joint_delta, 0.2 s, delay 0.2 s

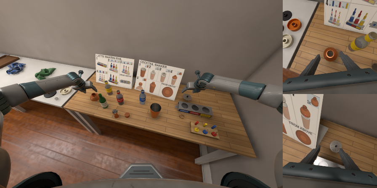R joints 73 56 -95 93 -124 54 52, 713 -402 935, 45 -3 -89, -4 -100 1, 82. L joints 72 54 -94 83 60 -52 -129, 734 452 916, 42 7 -90, 17 -99 0, 84. Torso joints 845. Base. Head 0 49. Camera 134 0 1567, 66 0 -76, 0 -100 0

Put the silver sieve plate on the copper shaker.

R439494510408443394507500 B500500500
